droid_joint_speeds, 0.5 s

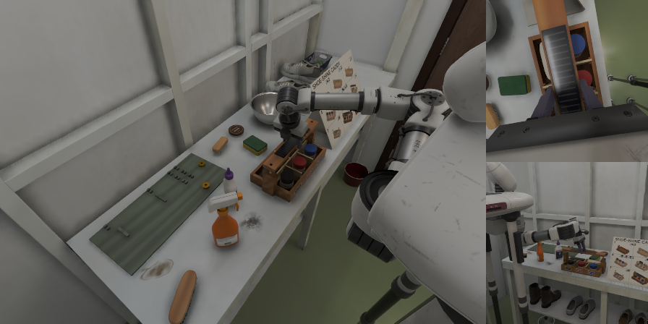R joints 83 104 -90 118 -95 92 114, 647 -239 146, 5 -32 -95, -98 -18 1, 47. Torso joints 684. Base. Camera 205 398 795, 53 -47 -70, -68 -73 -3

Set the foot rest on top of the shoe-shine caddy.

[-0.02, -0.01, -0.03, -0.01, -0.02, 0.00, -0.01, 0.66, 0.000, 0.000, 0.000, 0.000]
